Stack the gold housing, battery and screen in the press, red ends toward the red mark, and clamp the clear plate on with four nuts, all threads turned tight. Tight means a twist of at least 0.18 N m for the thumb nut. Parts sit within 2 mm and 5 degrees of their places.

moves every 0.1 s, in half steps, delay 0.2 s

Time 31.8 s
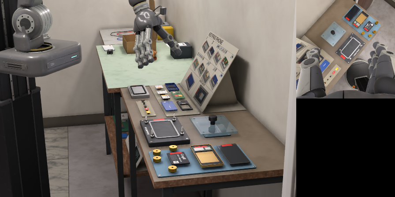C518 R510607698537587466431501428152t500408676i530590678m500590678r470590678e414479707

hold
Ri500503499r500503499
Ri500513494r500513494
Ri500520490r500520490
Ri500528482r500528482
Ri500522485r500522485
Ri500515489r500515489
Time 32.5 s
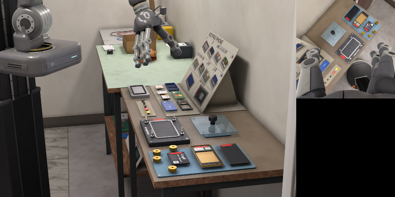C518 R510607698537587466431501428152t500408676i530605671m500590678r470605671e414479707

Ri500507494r500507494
hold
Rt500501500m500499500
R502502496502502499500t500509500m500491500
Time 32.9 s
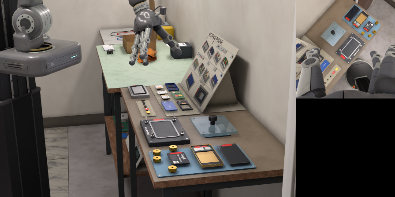C518 R510607698537587466431501428152t500407676i530623659m500590678r470623659e414479707

R505506489504504495500t500512500m500488500
R510512476508508490500t500511500m500489500
R516520463514514486500t500509499m500490499
R522526454520518484500t500508499m500489499
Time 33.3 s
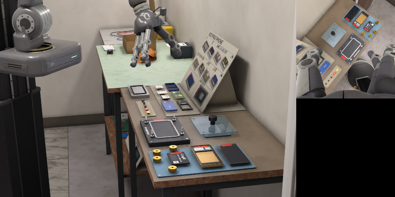C518 R511608696538586467429505430140t500417677i530621661m500580679r470621661e414480706

R524528450522518483500t500507500m500489500
R525528447525520483500t500506500m500488500
R523528448526520485500t500507500m500488500
R525526447526520485500t500508500m500488500
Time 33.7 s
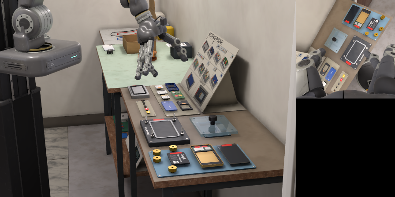C518 R516614686545586475422523442118t500426676i530620661m500567678r470620661e418481703

R525524447527518487500t500508500m500488500
R520522455525516491500t500509500m500488500
R518518462522512493500t500509500m500488500
R515514468518510495500t500509500m500489500
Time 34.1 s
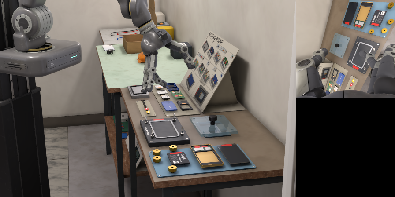C518 R521620675550585485418542461096t500433676i530620661m500553678r470620661e425483697

R513514469517510496500t500510500m500495500
R512514471517508496500t500510500m500495500
R514514474515506497500t500510500
R514512474515506497500t500511500
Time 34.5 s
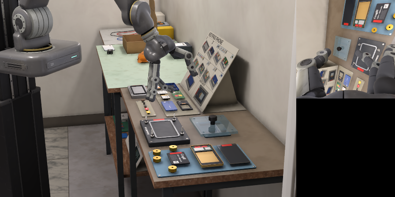C518 R524624668553585493417549474075t500444676i530620661m500542678r470620661e428487684

R514512474515508497500t500506500m500499500e491528429
R514516471515508497500t500508498i500502498m500486497r500503498e489536423
R518520466514506500500t500505500i500504496m500499500r500504496e481554397
R519522456518506502500t500508499i500503497m500491498r500503498e475568387
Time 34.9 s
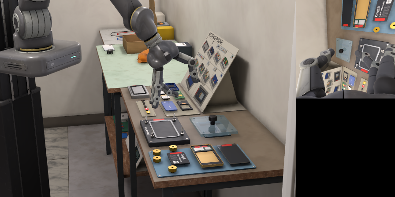C518 R528627663554584499417553484062t500453676i530620661m500539678r470620661e426493666

R520522455518508502500t500502500i500505496m500507501r500503497e474576397
R527524451514506507500e484586405
R533530442512504514500e499594416
R534536436508502519500i500504496r500503497
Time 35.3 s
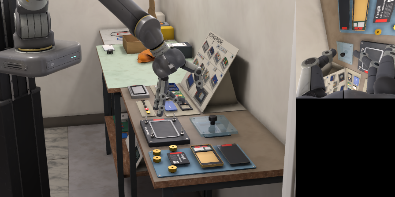C518 R532632654552585507415552496051t500459676i530620661m500534677r470624658e421507644

R534536439497498524500
R533530449486496529500i500503497
R528524459478494529500i500504496
R524518467476494528500i500503497r500504496
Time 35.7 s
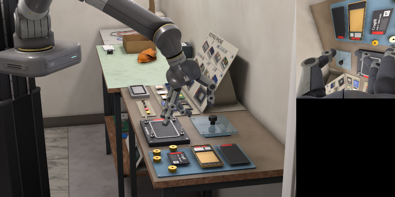C518 R538638641540591510409540497057t500459676i530622660m500539678r470622660e426526630

R520514472473496525500
R519512478471496524500
R515512480470494523500
R513520484472494519500i500503497
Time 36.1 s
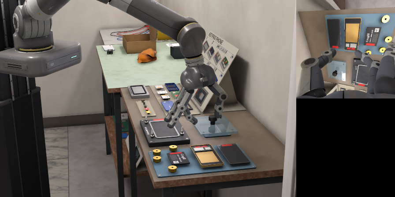C518 R544644633517598494402516488057t500459676i530621661m500539678r470622659e442530637

R509542489478496514500
R506556494487498509500
R503548498i500503497
R500530500
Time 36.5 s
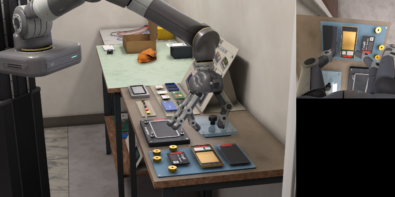C518 R546649629505598479402501482057t500459676i530620662m500539678r470622660e455535646

R498512501i500503497
Ri500503497
R500500500i500503497
hold
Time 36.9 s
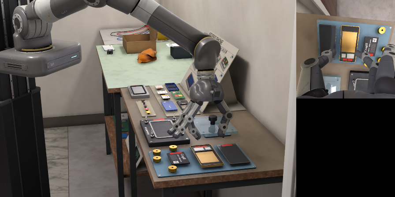C518 R546657629504597476402500482057t500459676i530618663m500539678r470622660e458539646

Ri500505496
hold
hold
R493498493500502500500i500505496
R484500484i500504496
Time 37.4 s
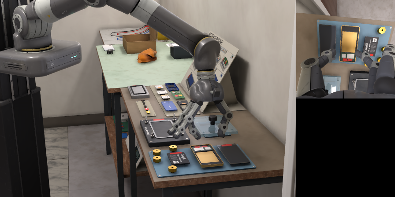C518 R546657629504597476402500482057t500459676i530619662m500539678r470622660e458539646

R481500482500504500500
R484500484i500504496
R491498489
hold
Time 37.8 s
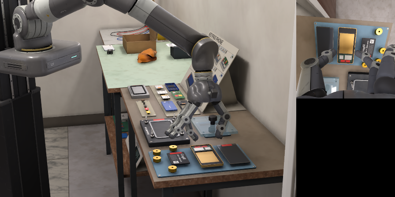C518 R544657627504597476401500483057t500459676i530621660m500539678r470622660e457538645

R500500500
hold
hold
hold
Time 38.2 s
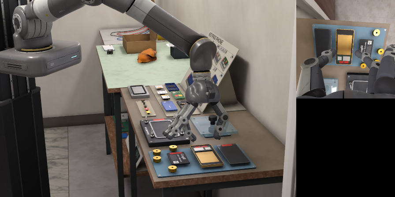C518 R542657625504597476401500485057t500459676i530621660m500539678r470622660e456537644

hold
R500508500
R500516500i500505496
R500528500499502498500
R500538500i500503497
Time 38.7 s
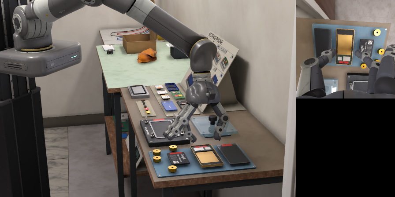C518 R542658625503597476401500485057t500459676i530621660m500539678r470622660e456538644

R500542500
R500536500
R501526502
R501514502
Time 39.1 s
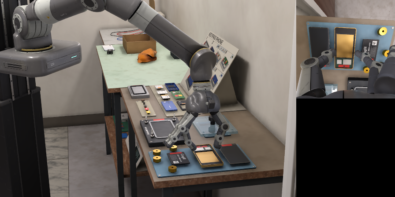C518 R542665625504597476401500485057t500459676i530625657m500539678r470622660e458542644

R500506500
hold
hold
Rt500504500m500496500r500503497
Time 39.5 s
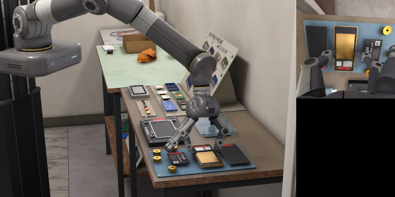C518 R542669625504597476401500485057t500459676i530625657m500539678r470622660e459544644

Rt500511500m500489500
Rt500511500m500488500
Rt500501500i500499501m500498500r500503497
Rt500503499i500496504m500494498r500501499
Rt500505498i500493506m500491497r500496503
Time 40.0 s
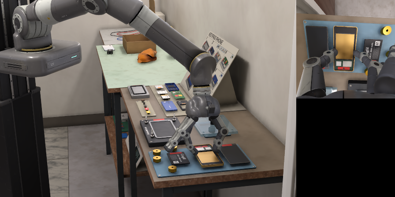C518 R542669625504597476401500485047t500464676i530625657m500534679r470621660e459544644

Ri500493506r500493505
Ri500492506r500493506
Ri500492506r500496503
R500490500i500492506r500498501
